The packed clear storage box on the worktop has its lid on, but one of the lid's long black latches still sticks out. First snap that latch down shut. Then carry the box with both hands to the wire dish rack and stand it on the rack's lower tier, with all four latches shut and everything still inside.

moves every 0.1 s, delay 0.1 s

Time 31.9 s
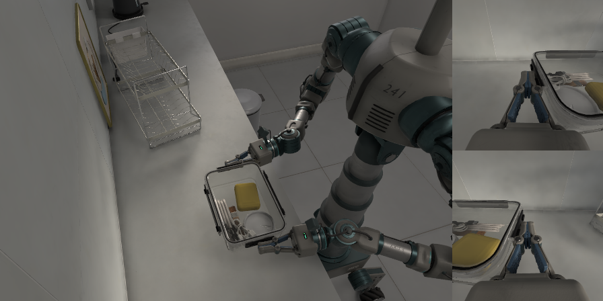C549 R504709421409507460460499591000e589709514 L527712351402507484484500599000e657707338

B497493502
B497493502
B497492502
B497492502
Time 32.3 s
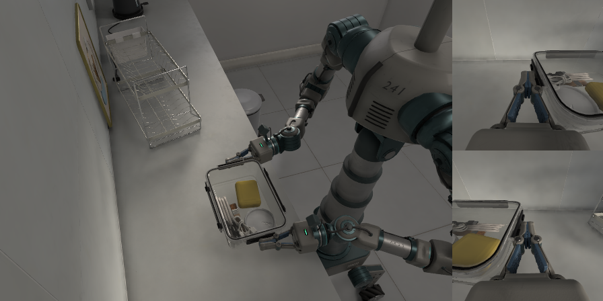C549 R505709423409507459459499591000e589709517 L528712353402507483483500599000e658707341

B496491503
B496491503
B496491503
B496490503
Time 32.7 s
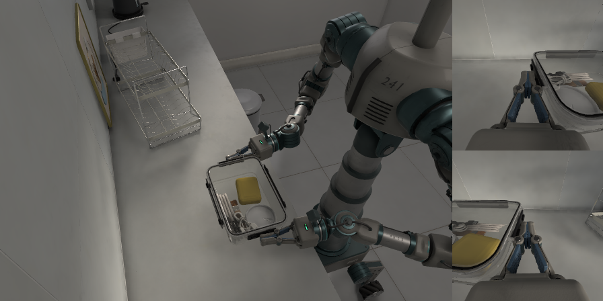C549 R505709426409507458458499591000e589709521 L529712357402507482482500598000e659707345

B496490503
B496490503
B495490503
R504497495 B495490503
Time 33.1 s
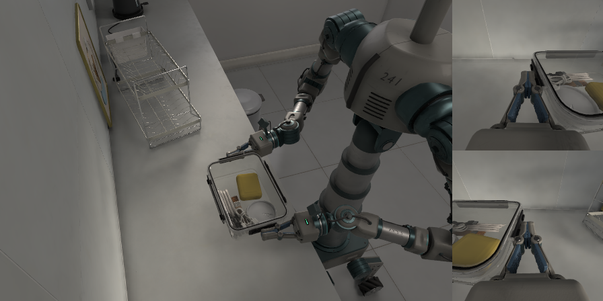C549 R506709430410507458458499591000e588709526 L530712361402507481481500598000e660707350

B496491502
B496491502
B496491503
B497491503
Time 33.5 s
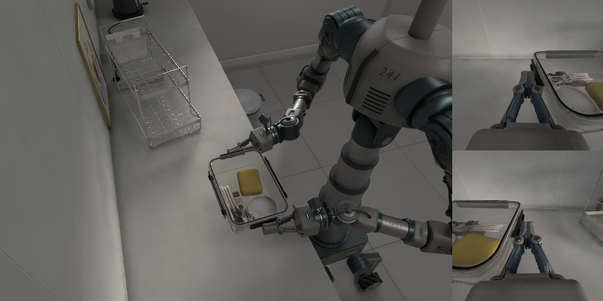C549 R506709434410507457457499590000e588709530 L531712365402507481481500598000e661707355

B497492502
B497493502
B497493502
B497493502
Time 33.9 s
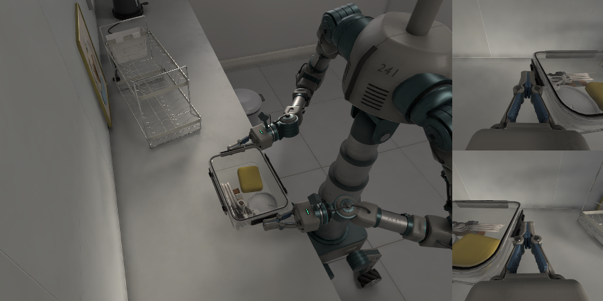C549 R506709437410507456456499590000e588709533 L532712368402507480480500598000e662707359

B497494502
B498495501
B498496501
B499497501
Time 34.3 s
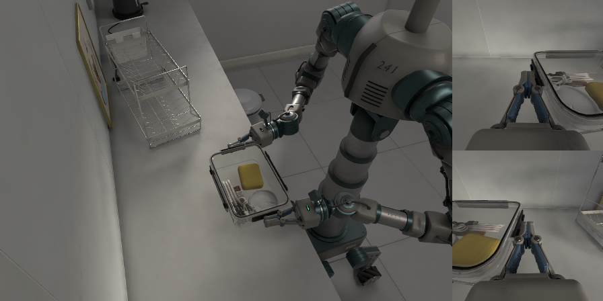C549 R507709439411507456456499590000e588709536 L532712370402507479479500598000e663707363

hold
B499499500
hold
hold
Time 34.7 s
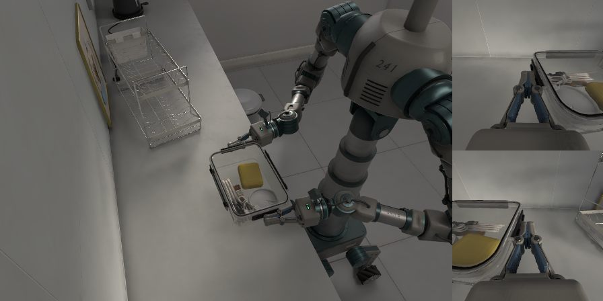C549 R507709440411507456456500590000e588709537 L532712371402507479479500598000e663707364

B500499501
B499498501
B499496501
B498496501
